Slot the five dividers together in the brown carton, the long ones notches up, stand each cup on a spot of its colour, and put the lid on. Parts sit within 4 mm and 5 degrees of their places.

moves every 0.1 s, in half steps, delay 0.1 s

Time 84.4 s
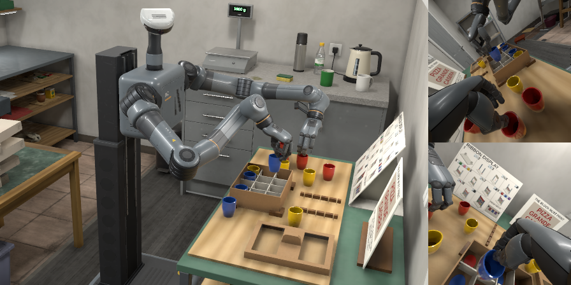C522 R569681676507600504593495465000t517539623i524551625m506550624r487542556e485669621 L600693723494600499531503595024t517474623i525433624m506433624r487460566e540651793

R488528526
R496520508502498500500t504524489i499485493m500490494r500501500 L500500500
Rt503519492i499487494m500492496
hold
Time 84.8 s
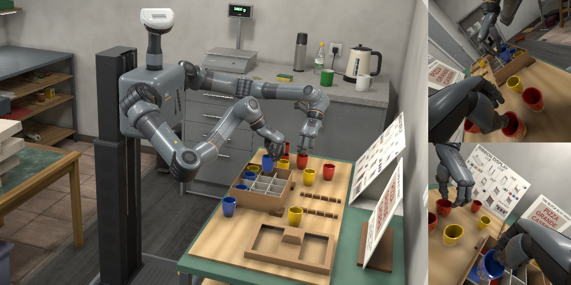C522 R566686681506600505594495467000t517539623i524551625m506550624r486542556e484671622 L601694724494600499531503595024t517474623i525433624m506433624r487460566e540651793

Ri499488495m500493496
hold
hold
R500512500498494498500
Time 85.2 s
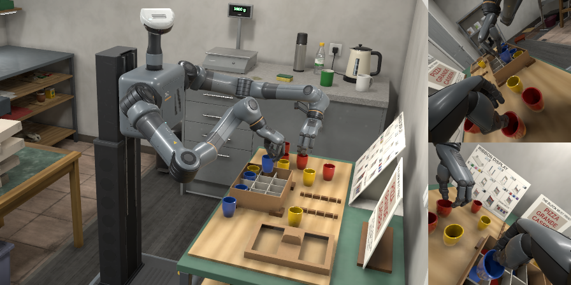C522 R566685681507600505594495467000t517539623i524551625m506550624r486543556e484671622 L600694724494600499531503595024t517474623i525433624m506433624r487460566e540651793

R502526500498486496500
R502542500498486494500
R500550500498492496500
R500546500500496498500e484510494
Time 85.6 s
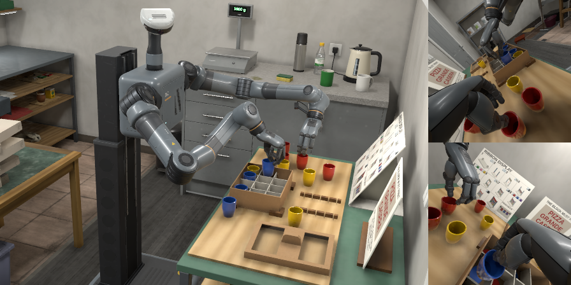C522 R567692681509600504596492475000t517539623i524551625m506550624r486543556e480674620 L600693724494600499531503595024t517474623i525433624m506433624r487460566e540651793

R500536500e488506496
R500524500
R500516500
hold
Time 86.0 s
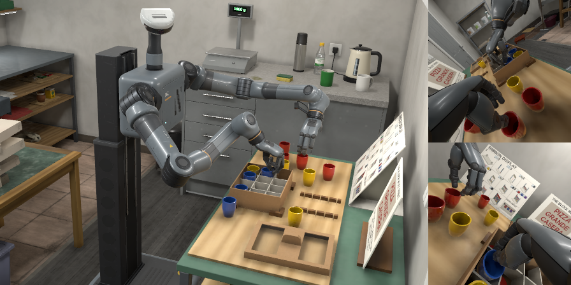C522 R567699681510599504597492476000t517539623i524551625m506550624r486543556e478675620 L600693724494600499531503595024t517474623i525433624m506433624r487460566e540651793

R498502500
hold
hold
R500502500t502515495i499490496m500494497 L500510500t500498500i500501500m500501500
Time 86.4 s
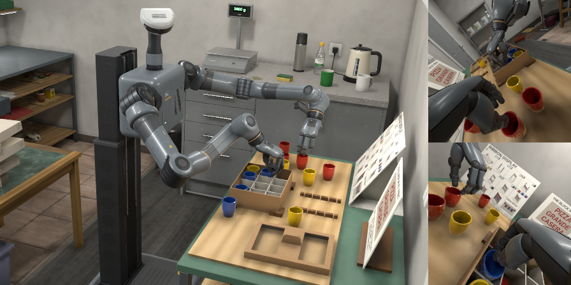C522 R567700681510599504597492476000t517539623i524551625m506550624r486543556e478675620 L600694724494600499531503595024t517474623i525433624m506433624r487460566e540651793

R500504500t501505499i500497499m500498499 L500520500t500496500i500503500m500504500
Rt500499500i500501500m500501500 L500528500i500503500
Rt500499500 L500528500498500500500t500496500i500504500m500504500
R500500500t500499500i500502500m500502500 L500524500t500497500i500504500m500504500
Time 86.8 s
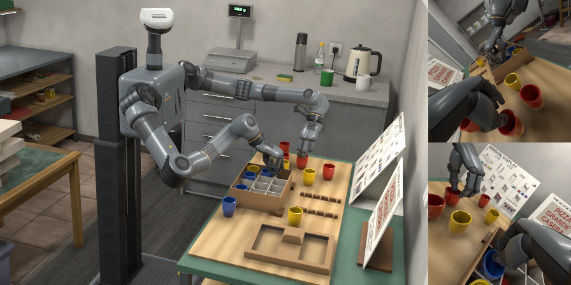C522 R567700681510599504597491476000t517537624i524552625m506551624r486543556e478675620 L600699723494600498532503595017t517470623i525436624m506437624r487460566e539653792

R500498500t500498500i500503500m500502500 L500516500t500497500
R500490500t500495500i501508500m500508500r500499502 Lt500497500i500504500m500504500
R498478498t500488499i501515500m500513500r500499505 Lt500497500i500504500m500504500
R492464490500494500500t500490500m500513500r500497506 L500498500t500497500i500504500m500504500
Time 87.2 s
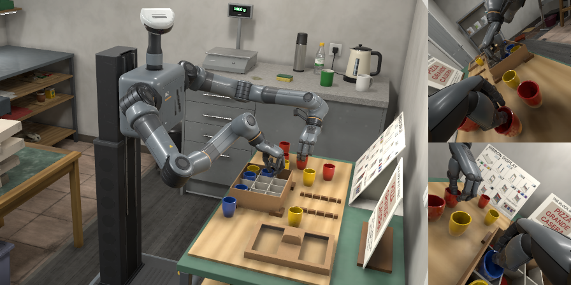C522 R567698681510599504597492476010t517532624i525559625m506558624r487542558e478675620 L600701723494600498531504595009t517466623i525441624m506441624r487460566e539654792

R486456478500488500500t500495500i501508500r500498506 Lt500496500i500504500m500504500
R473464454500482502500t500499500r500499505 Li500504500m500504500
R459480431500478504500r500500504 Lt500496500i500504500m500504500
R451492419500476504500e415470433 Lt500496500i500505500m500504500
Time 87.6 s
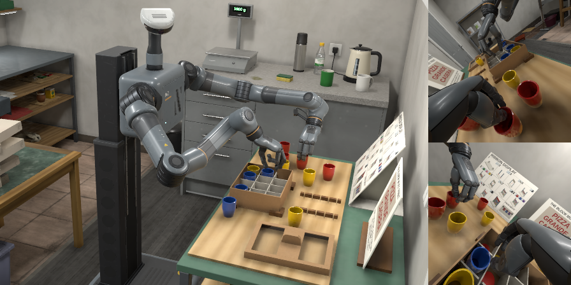C522 R562691674508600505599493486024t517526624i525567625m506567624r487540565e474672615 L601701724494600498531504595001t517463623i524445625m506445624r487460566e539654792

R449498419500474502500e407462437 Lt500499500i500502500m500501500
R449500421500474502500 Lt501491497i500504498m500503498r500500499
R451500421500476504500 Lt502480491i499509495m500508495r500500497
R455504427500478504500 Lt503473487i499512494m500512493
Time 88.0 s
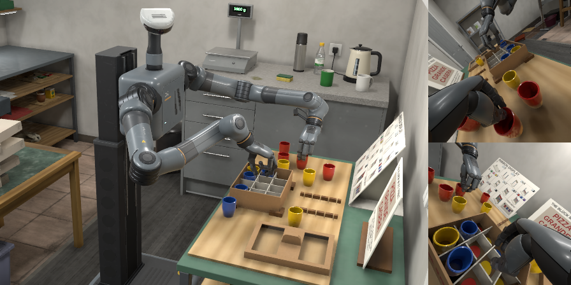C522 R550690655505600506600495507024t517527623i525567625m506567624r487540566e450662599 L600701723494600498531504595000t517460623i524447624m506447624r487460565e539654792

R461508437500480504500 L500498500i499513494m500511494r500500497
R475514458500486502500 L500486500t503476489r500500497
R486514476500492502500 L500472498i499514494m500512494
R494510490 L496450492r500500497e506476506
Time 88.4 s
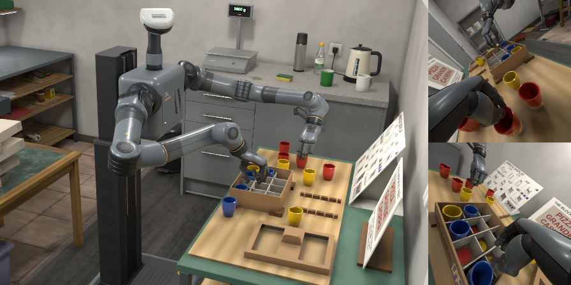C522 R544693645503600506598496518024t517527623i525567625m506567624r487540566e438654596 L600698723494600498532504595000t517459622i524447624m506448623r487460562e539653792

L490434484m500511494r500500497
R500500500500500500500 L479428462
L467434440t504476489r500499497
L457452421
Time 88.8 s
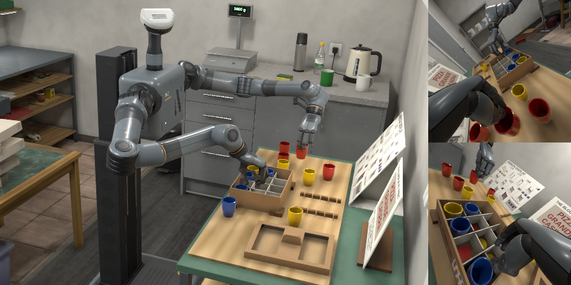C522 R544693645502600506598496519024t517527623i525567625m506567624r487540566e438654595 L597685717494600498531504595000t517459622i524447624m506448624r487460559e540649793

L453472413
L451486409r500499499e508498470
L449494409
L449498407
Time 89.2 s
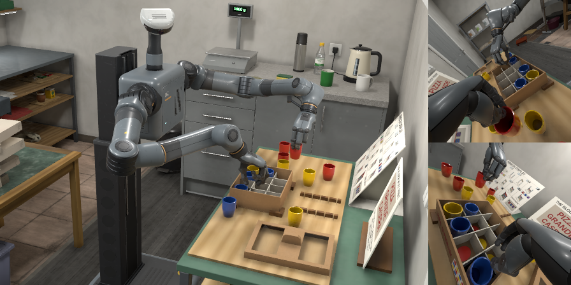C522 R544693645502600506598496519024t517527623i525567625m506567624r487540566e438654596 L586680696494600498531504595000t517459623i524447624m506448624r487458557e543648785

L451500409498500500500
L453508415
L459516425
L473524452
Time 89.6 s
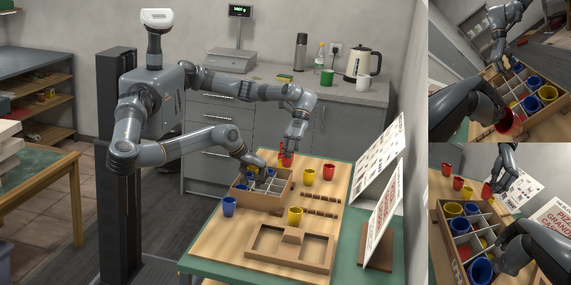C522 R544693644502600506598496518024t517527623i525567625m506567624r487540566e438654595 L576681678493600498532504595000t517459623i524447624m506448624r487458557e544650775

L486526478
L494518494
hold
hold
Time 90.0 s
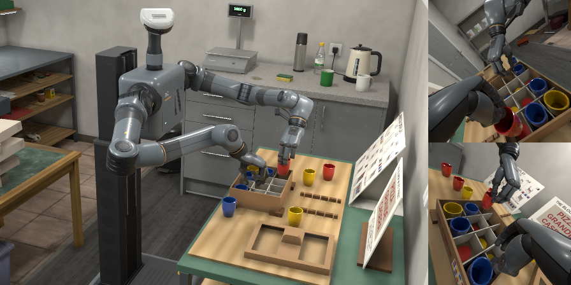C522 R544693645502600506598496519024t517527623i525567625m506567624r487540566e438654595 L574685675494600498531504595000t517459623i524447624m506448624r487458557e543652774

hold
hold
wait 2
L502498502
hold
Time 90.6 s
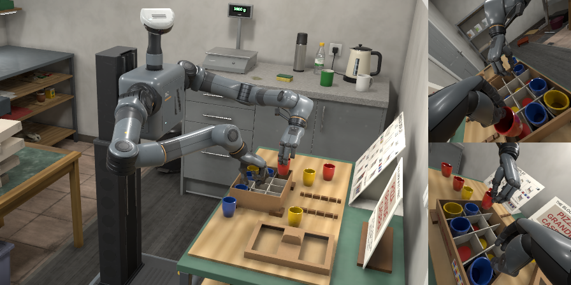C522 R544693645502600506598496519024t517527623i525567625m506567624r487540566e438654595 L574685675494600497531504595000t517459623i524447624m506448624r487458557e543652774

hold
hold
L498514500496508502500
L498528500492514504500
L498542500494512504500e494516496
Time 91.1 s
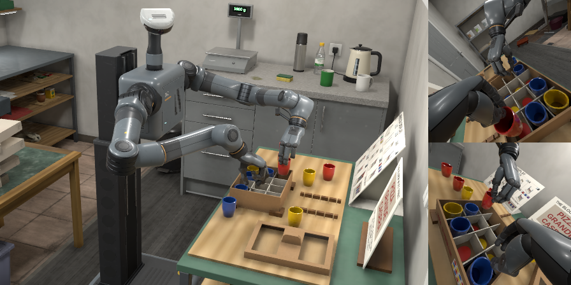C522 R543693644503600506598496519024t517527623i525567625m506567624r487540566e438654595 L574687675493600496535507593000t517459623i524447624m506448624r487458557e543654773

L498550502496508502500e494516498
L498548500
L500538500498502500500
L500526500
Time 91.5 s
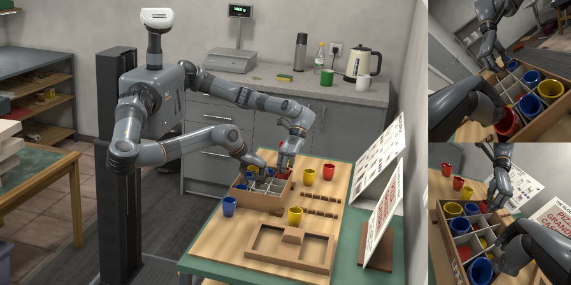C522 R544693644502600506598496519024t517527623i525567625m506567624r487540566e438654596 L574697675491599493540510591000t517459623i524447624m506448624r487458557e541657772

L500516500
hold
hold
hold
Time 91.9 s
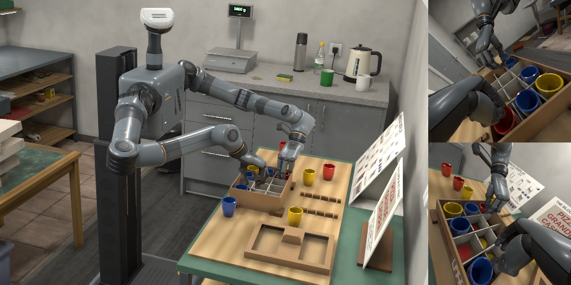C522 R544693644502600506598496519024t517527623i525567625m506567624r487540566e438654596 L574700675491599493540510591000t517459623i524447624m506448624r487458557e541658772

L500502502t502488495i499507497m500506497
Lt500499500i500501500m500501500
Lt500501500i500499500m500499500
Lt500501500i500498500m500498500
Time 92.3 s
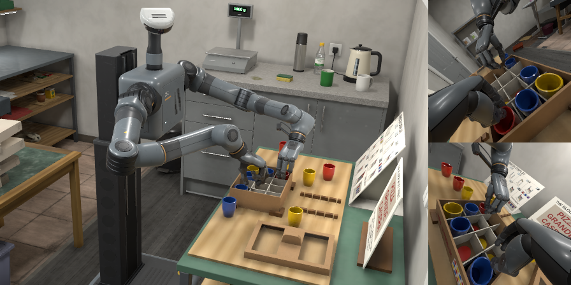C522 R543693644502600506598496519024t517527623i525567625m506567624r487540566e438654596 L574700675491599493540510591000t517461623i524446624m506447624r487458557e541658772

Lt500501500i500498500m500498500
L500500500t500502500i500497500m500497500
L500488500t500510500i501490500m500489500r500501504
L502474500t500512500i501486500m500487500r500502506
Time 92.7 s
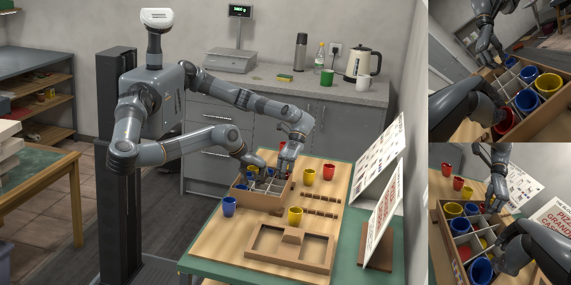C522 R544693644502600506598496519024t517527623i525567625m506567624r487540566e438654596 L574699675491599493540510591005t517464623i524442624m506443624r487458557e541658772

L518458506502498498500t500509500i501490500r500502506
L540452515504496498500i500496500r500500506
L568466525504494498500r500500504
L588486531506492498500r500500503
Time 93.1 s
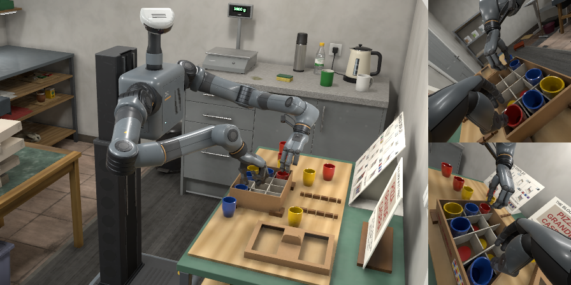C522 R543693644503600506598496519024t517527623i525567625m506567624r487540566e438654596 L582691678492600495538508592024t517473623i525433624m506432624r487460565e543652770

L592502533506492498500
L584508531506492498500r500500501
L558514523504494498500
L534514512502496498500
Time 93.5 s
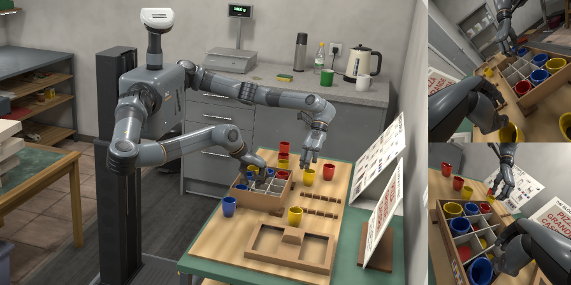C522 R544693644502600506598496519024t517527623i525567625m506567624r487540566e438654596 L599692684493600498532504594024t517473623i525433624m506432624r487460566e544647761

L514510506
hold
hold
L500500500
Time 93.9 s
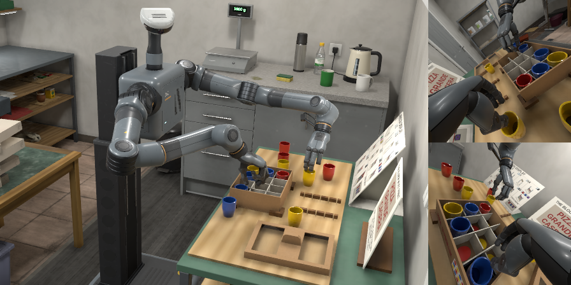C522 R544693645502600506598496519024t517527623i525567625m506567624r487540566e438654596 L601693685494600498532503595024t517473623i525433624m506432624r487460567e544647760

L500502500t500499500i500501500m500502500
L500510498t500496500i500503500m500504500
L500520498i500503500
L500528498i500504500m500504500
L500530500500500498500t500497500i500504500m500504500
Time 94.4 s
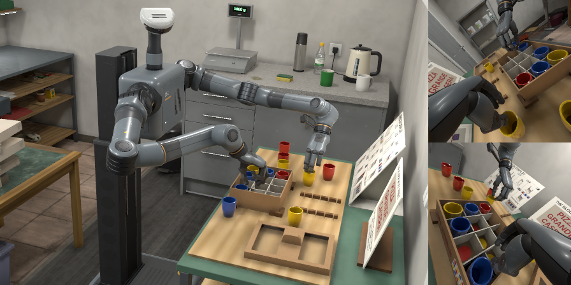C522 R544693644502600506598496519024t517527623i525567625m506567624r487540566e438654596 L601696685494600498532503595018t517470623i525435624m506436624r487460567e543648759

L500524500m500504500
L500516500t500497500i500504500m500504500
Lt500497500i500504500m500504500
Li500504500m500504500
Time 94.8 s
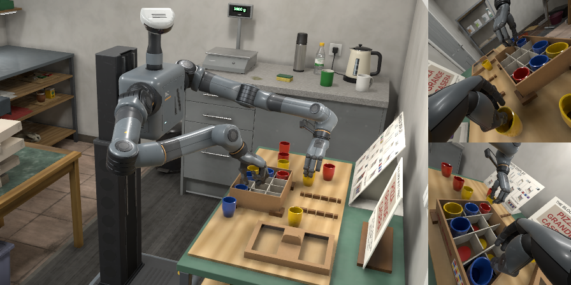C522 R544693644502600506598496519024t517527623i525567625m506567624r487540566e438654596 L601701685494600499532503595011t517467623i525440624m506441624r487460567e543649758

Lt500497500i500504500m500504500
Lt500497500i500504500m500504500
Li500504500m500504500
Lt500497500i500504500m500504500
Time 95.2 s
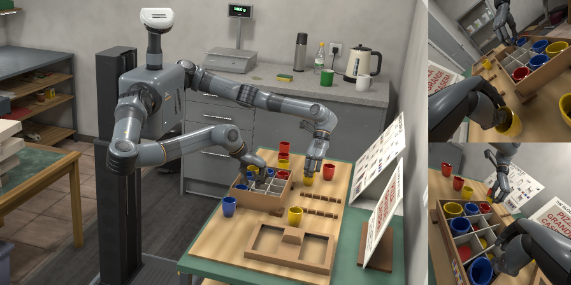C522 R544693644502600506598496519024t517527623i525567625m506567624r487540566e438654596 L601701685494600499532503595003t517464623i524444624m506445624r487460567e543649758

Lt500497500i500504500
Lt500497499i500502499m500501499
Lt501488496i500506498m500505497r500500498
Lt502479491i499509495m500509494r500500497
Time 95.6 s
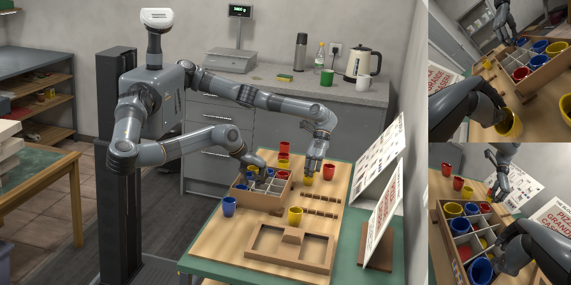C522 R544693644502600506598496519024t517527623i525567625m506567624r487540566e438654596 L601701685494600499532503595000t517463623i524447625m506447624r487460566e543649758

Lt503477490i499511495m500510494
L500498500t503477490i499512494m500511494r500500497
L500488500r500500497
L498474500t503477490i499513495
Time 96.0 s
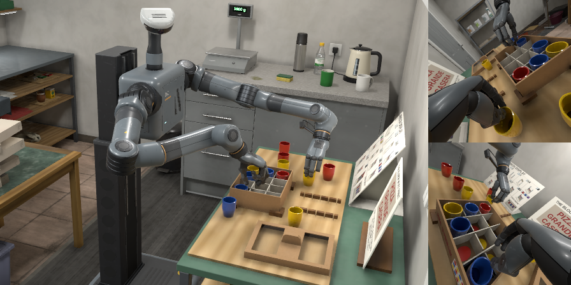C522 R544693644502600506598496519024t517527623i525567625m506567624r487540566e438654596 L601701685494600499532503595000t517460622i524447624m506448623r487460563e543649758

L494452498m500511494r500500497e508480518
L488436492t504476489i499513494m500512494
L474426480i499514494r500499497
L454428465
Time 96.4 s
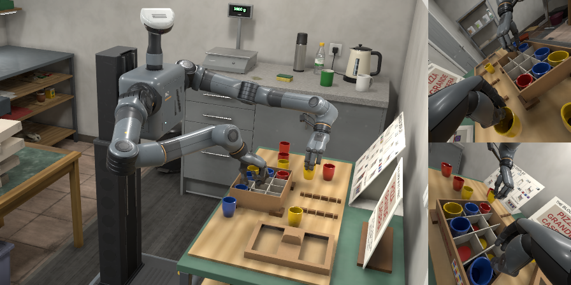C522 R544693645502600506598496519024t517527623i525567625m506567624r487540566e438654596 L600692684495600498532503595000t517461623i524447624m506448624r487460560e544646761

L437448453
L427470447r500499498
L421488443
L421498441498500502500e498512498
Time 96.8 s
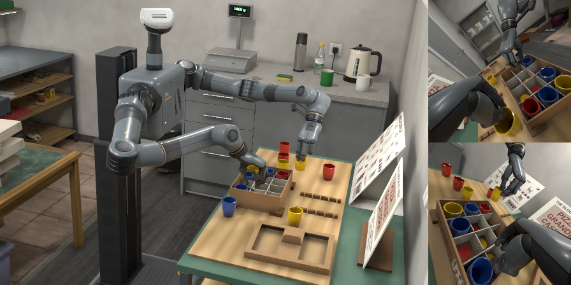C522 R544693644502600506598496519024t517527623i525567625m506567624r487540566e438654596 L585680673495600499532503595000t517461623i524448624m506449624r487458557e545646765

L427510445e498510494
L437518453
L458524469
L480526486
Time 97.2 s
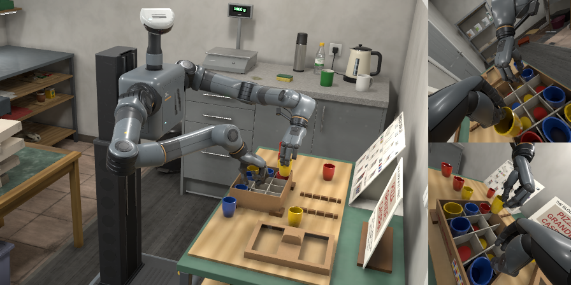C522 R544693644502600506598496519024t517527623i525567625m506567624r487540566e438654595 L571683662494600498532504595000t517461623i524448624m506449624r487458556e544649763

L494516496
hold
hold
hold
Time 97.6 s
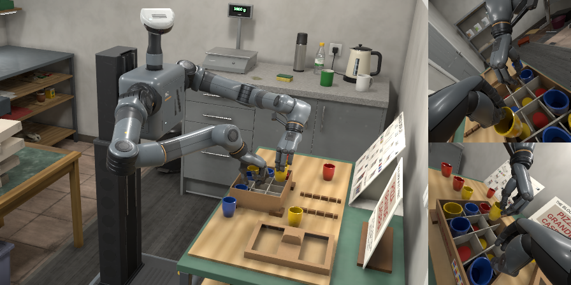C522 R544693644502600506598496519024t517527623i525567625m506567624r487540566e438654595 L569686661494600498532504595000t517461623i524448624m506449624r487458556e544650763

L500512500496504502500
L500528502492508504500
L500542502492508504500
L500548500494506502500
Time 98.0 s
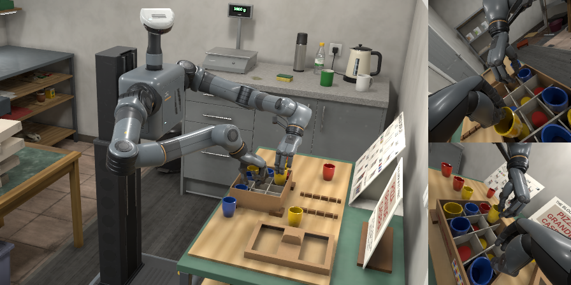C522 R544693644502600506598496519024t517527623i525567625m506567624r487540566e438654595 L569691661492599494536509593000t517461623i524448624m506449624r487458556e543653763

L498544500
L498534500
L500524500
L500514500
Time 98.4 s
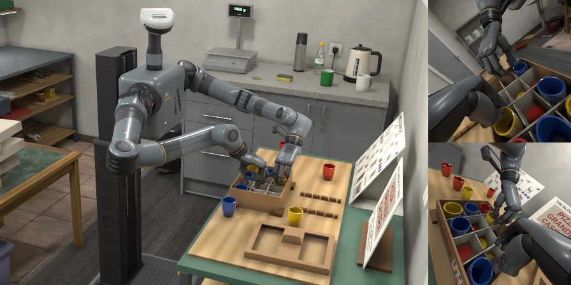C522 R544693644502600506598496519024t517527623i525567625m506567624r487540566e438654596 L569699661491599493537510592000t517461623i524448624m506449624r487458556e541657762

L500506502
hold
hold
L500500500
Lt503481492i499511495m500508495r500499500
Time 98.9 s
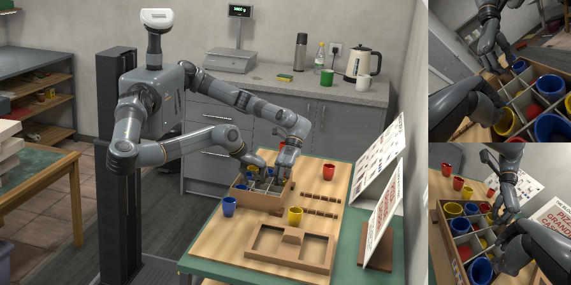C522 R544693644502600506598496519024t517527623i525567625m506567624r487540566e438654596 L569700661491599493537510592000t517461623i524447624m506449624r487458556e541658763

L500502500t501494498i500504499m500503499r500499500
Lt500501500i500499500m500499500r500501500
Lt500501500i500499500m500499500r500501500
Lt500502500i500498500m500498500
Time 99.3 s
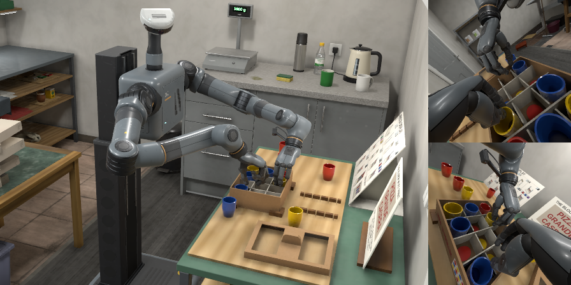C522 R544693644502600506598496519024t517527623i525567625m506567624r487540566e438654596 L569700661491599493537510593000t517462623i524446625m506447624r487458556e541658763

Lt500502500i500498500m500498500
L500496500t500506500i501492500m500493500r500500502
L500484500t500511500i501487499m500486500r500501505
R500498502 L500470504t500509500i501485499m500488500r500501507
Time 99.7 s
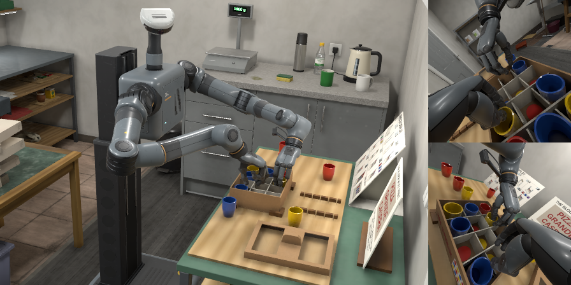C522 R544693645502600506598496519024t517527623i525567625m506567624r487540566e438654596 L569700661491599493537510593004t517465623i524444625m506445624r487458557e541658763

R504492508 L504460524i501492500r500502506
R510484520 L509454548502498500500t500502501i500498501r500501505
R521484544 L515470578e505486568
R533488568 L519488598r500499502
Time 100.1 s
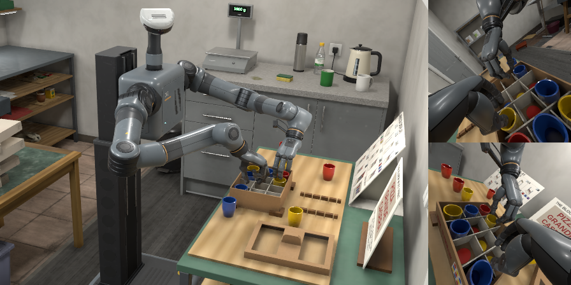C522 R545691647503600506598496518024t517527623i525567625m506567624r487540566e443656596 L570691668492599493536509593025t517474623i525432625m506433624r487460565e543654772

R545494587 L521500608502498500500i500501500
R549498595 L521500608r500500501
R549500595 L519500604502500500500
R547500597 L519500604502500500500
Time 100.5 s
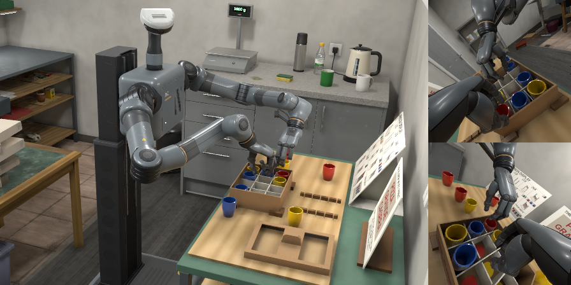C522 R555690666502600506598497518024t517527623i525567625m506567624r487540566e463665604 L575690691493600494535508593025t517474624i525433625m506433624r487460566e539655790

R547498597 L519500606504498500500e479486570
R549500597 L519500608
R549500597 L521498606
R549500597 L521500606502498500500
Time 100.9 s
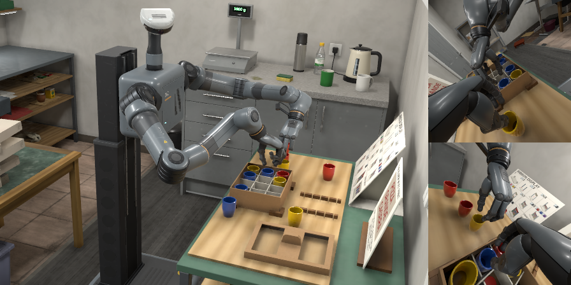C522 R564690684502600506598497518024t517527623i525567625m506567624r487540566e478668614 L578690711493600496534506594025t517474624i525433625m506433624r487460567e536653802

R549500595e569492569 L519500604
R547500595 L519500604
R547500595 L519500606504500500500
R549500595 L519500606504498500500e473478540
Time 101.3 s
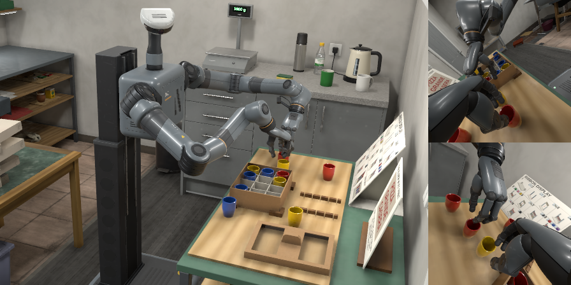C522 R576691707502600506598497518024t517527623i525567625m506567624r487540566e496666634 L583690737494600496533506594025t517474624i525433625m506433624r487460567e528649816

R547502591 L519502600e476480534
R543508581 L517508590502498500500e480486526
R531514556 L511514566e488492516
R518516532 L507516538
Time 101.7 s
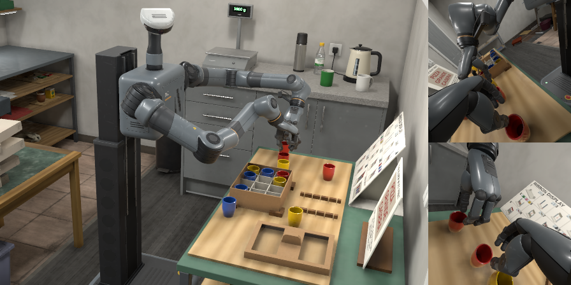C522 R586692726501600506598497518024t517527623i525567625m506567624r487540566e505663650 L587691758494600498531504595025t517474624i525433625m506433624r487460567e523646822

R508510512 L502512514
R502504502 L500504502502500500500
hold
hold
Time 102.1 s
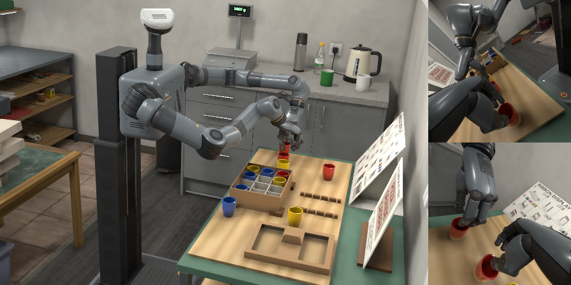C522 R587694729502600507598497518024t517527623i525567625m506567624r487540566e505663652 L588694761494600498532503595025t517474624i525433625m506433624r487460567e523646822

R500510498500498500500t500502500i500496500m500498500 L500492498
R502520496t500505500i499494500m500496500 L498484492
R502526496m500496500 L492486476
R500526498t500504500i499494499m500495500 L488494464
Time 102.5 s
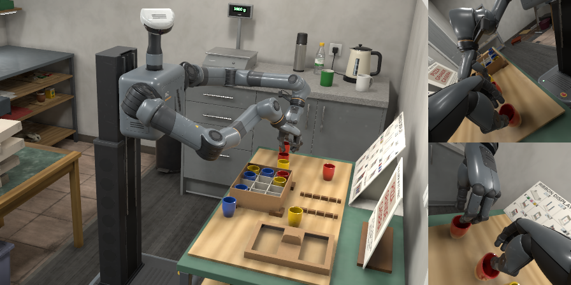C522 R588697728502600507598497519018t517529623i525563625m506564624r487540566e504664652 L587692760494600499531503595025t517474624i525433625m506433624r487460567e523646822

R498522500t500504500i499494499m500495500 L490508472
R498516500i499494500m500495500 L494516486
R500508500t500504500m500495500 L498514496
Rt500504500i500496500m500495500
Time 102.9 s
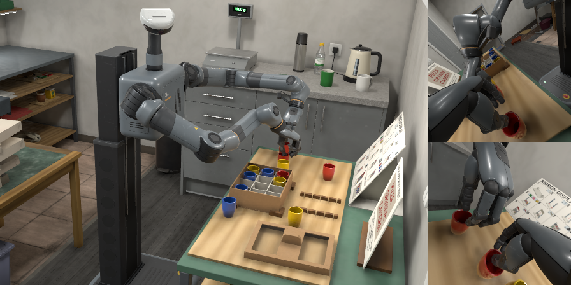C522 R587701728502600507598497519008t517534623i524557625m506559624r487540566e503666652 L586693755494600499532503595025t517474624i525433625m506433624r487460567e523647821

R500500500t500504500i500495500m500495500
Rt500504500m500495500
Rt500504500
Rt500504499i500496499m500498499
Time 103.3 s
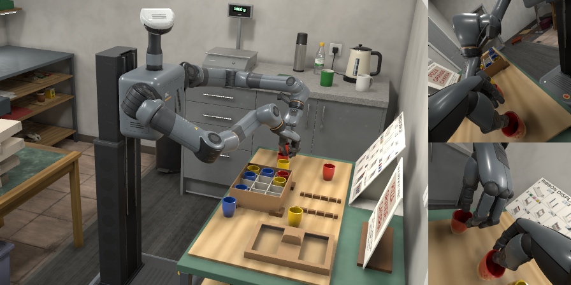C522 R588701728502600507598497519000t517537624i524553625m506553625r487540566e503666652 L586694755494600499531503595025t517474624i525433625m506433624r487460567e523647821

Rt502514494i499491496m500494496r500500498
R500498500t503524489i499486494m500490494r500500497
R500486500t504527487i499485493m500489493
R500468498502498500500t504526488m500489494r500500497
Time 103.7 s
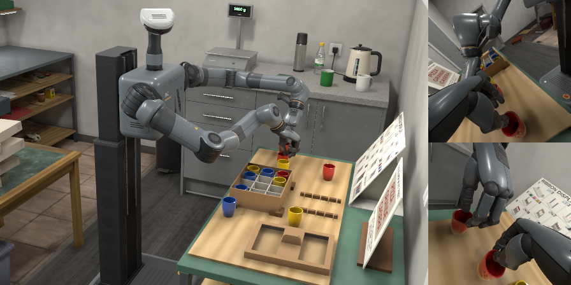C522 R588701728502600507598497519000t517540623i524552625m506551623r487540564e504666652 L586694755494600499531503595025t517474624i525433625m506433624r487460567e523647821

R498444494502490500500i499485493r500500497e508474484
R494426484500482500500e508466472
R489420462500476500500r500500497e503468454
R483428438500470500500
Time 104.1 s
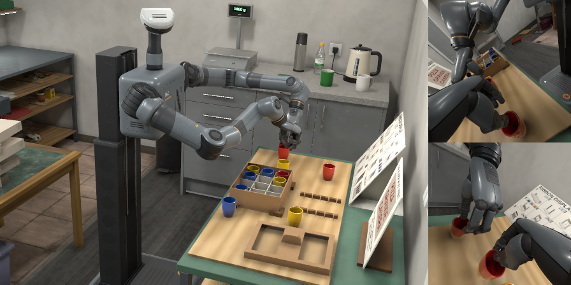C522 R587688726501600508596496528000t516540623i524552625m506551623r487540561e505660646 L586694755494600499531503595025t517474624i525433625m506433624r487460567e523647821

R479454416500468500500
R475480400500468500500r500501498
R471494396500470500500
R471498396500468500500
